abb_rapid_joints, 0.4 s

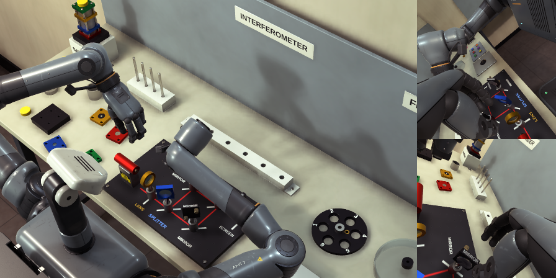R joints 72 34 -56 117 59 -77 44, 488 125 1025, 2 4 -100, 65 76 4, 43, tips 16 17 124, 26 77 125, 6 77 125, -13 41 66. L joints 62 116 -33 126 154 -77 -53, 382 241 1116, 1 0 -100, -2 100 0, 25, tips 17 -26 123, 25 -67 125, 6 -67 125, -13 -40 67. Torso joints 590. Base. Camera -306 -864 2424, 45 52 -73, 70 -71 -8
T_ROB_R: MoveAbsJ [72.4,34.3,-55.9,117.5,58.9,-76.6,44.0], vmax, fine, tool0;
T_ROB_R: g_MoveTo 42.8;
T_ROB_R: Set_thumb [16.3,17.3,124.0];
T_ROB_R: Set_index [26.2,76.6,124.9];
T_ROB_R: Set_middle [5.6,76.7,124.8];
T_ROB_R: Set_ring [-13.1,40.5,66.3];
T_ROB_L: MoveAbsJ [61.6,115.7,-33.3,125.7,154.1,-76.7,-52.9], vmax, fine, tool0;
T_ROB_L: g_MoveTo 24.9;
T_ROB_L: Set_thumb [17.1,-25.9,123.3];
T_ROB_L: Set_index [25.4,-67.4,124.8];
T_ROB_L: Set_middle [5.6,-67.3,124.5];
T_ROB_L: Set_ring [-13.1,-40.3,66.7];
Set_torso [589.7];
Set_base [0.0,0.0,0.0];

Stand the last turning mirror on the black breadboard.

T_ROB_R: MoveAbsJ [77.2,36.3,-50.6,121.9,65.9,-82.4,47.4], vmax, fine, tool0;
T_ROB_R: g_MoveTo 51.9;
T_ROB_R: Set_thumb [16.3,12.0,123.4];
T_ROB_R: Set_index [26.5,80.5,124.4];
T_ROB_R: Set_middle [5.6,80.6,124.7];
T_ROB_R: Set_ring [-13.2,40.5,66.4];
T_ROB_L: MoveAbsJ [61.6,115.6,-33.3,125.6,154.0,-76.7,-52.8], vmax, fine, tool0;
T_ROB_L: g_MoveTo 25.4;
T_ROB_L: Set_thumb [17.2,-26.0,123.3];
T_ROB_L: Set_index [25.6,-67.9,125.3];
T_ROB_L: Set_middle [5.6,-67.3,124.0];
T_ROB_L: Set_ring [-13.3,-40.3,66.3];
